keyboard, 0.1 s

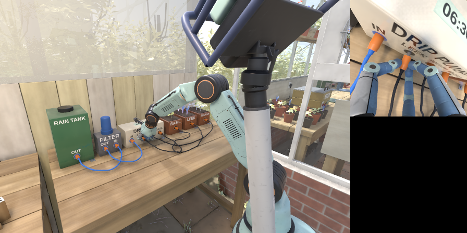R -174 475 989, -28 80 53, 80 -12 59, 7, tips 0 -24 145, 7 2 147, -3 2 146. Base. Camera 527, 0 32 95, 100 -1 0

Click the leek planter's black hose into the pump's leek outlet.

> a1 w1 z28 thumb 0 5 -4 index -4 -2 -8 middle 4 -2 -7
